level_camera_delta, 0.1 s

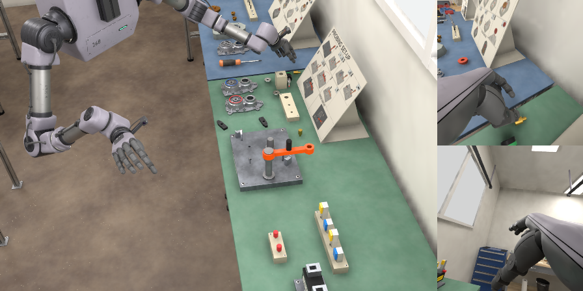R -257 948 1004, 59 44 -67, -7 -80 -59, 96, tips 15 -12 123, 26 105 124, 5 106 125, -16 106 122, -40 102 103. L 252 1268 2011, 52 82 -23, -9 -21 -97, 16, tips 15 -25 124, 22 -68 125, 5 -44 75, -11 -40 66, -27 -38 60. Base. Camera 1333, -5 66 75, 100 7 0

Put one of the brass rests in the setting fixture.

R500500500500500500500 L496502494500495500501t500500500i500500500m500500500r500500499l500500500
